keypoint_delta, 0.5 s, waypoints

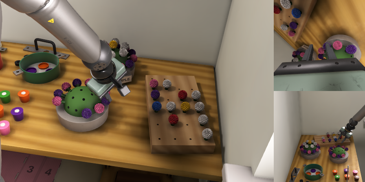R -46 603 747, 16 88 44, -66 43 -62, 38. Camera 736, 3 62 78, 100 -4 0

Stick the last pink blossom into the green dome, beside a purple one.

R523523590553481485601488449
